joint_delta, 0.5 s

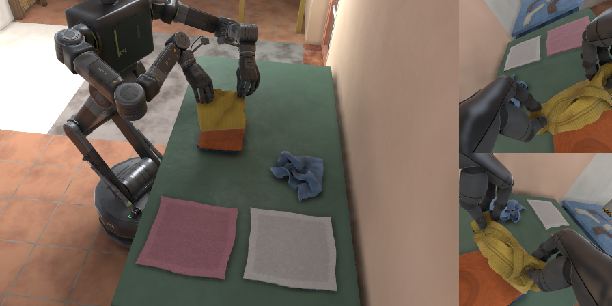R joints 78 14 -79 116 36 -115 111, 436 6 1005, 17 10 -98, 91 -40 12, 4, tips 14 38 124, 21 57 127, 5 57 126, -12 48 121, -27 50 109. L joints 65 35 -49 94 74 -75 6, 524 97 1006, -9 -14 -99, -71 70 -4, 3, tips 18 -33 124, 21 -52 126, 9 -52 126, -12 -47 121, -27 -49 109. Torso joints 310. Base. Camera 1143 -1012 1878, -37 63 -68, 85 53 2

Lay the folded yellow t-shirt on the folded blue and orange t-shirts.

R630460379443664498735497t508543473i498471486m500486493r501497498l500500500 L542413489350580474296497t503457476i496529484m496513493r500500500l500500500 T499 B500500500
